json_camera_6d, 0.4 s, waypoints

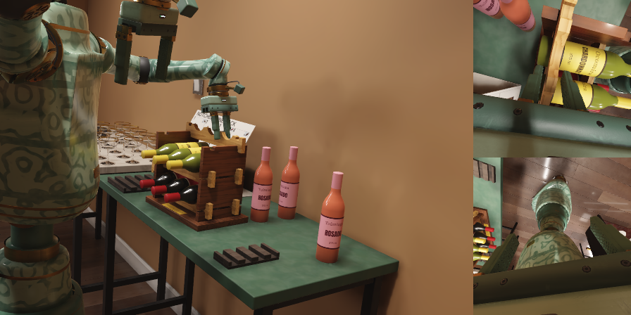R -168 -148 860, -19 93 31, -42 21 -88, 110. L -45 -68 1500, 9 100 -1, -77 6 -63, 29. Base. Camera 495, 9 -98 -20
{"right": {"position": [-0.168, -0.148, 0.860], "rotation": [0.888, 0.300, -0.349, -0.418, 0.210, -0.884], "gripper": 0.110}, "left": {"position": [-0.045, -0.068, 1.500], "rotation": [0.627, -0.062, -0.777, -0.774, 0.065, -0.630], "gripper": 0.029}, "base": [0.000, 0.000, 0.000]}

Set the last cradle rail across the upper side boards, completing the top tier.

{"right": {"position": [-0.168, -0.148, 0.860], "rotation": [0.888, 0.300, -0.349, -0.418, 0.210, -0.884], "gripper": 0.110}, "left": {"position": [-0.044, -0.073, 1.500], "rotation": [0.619, -0.049, -0.784, -0.781, 0.065, -0.621], "gripper": 0.029}, "base": [0.000, 0.000, 0.000]}
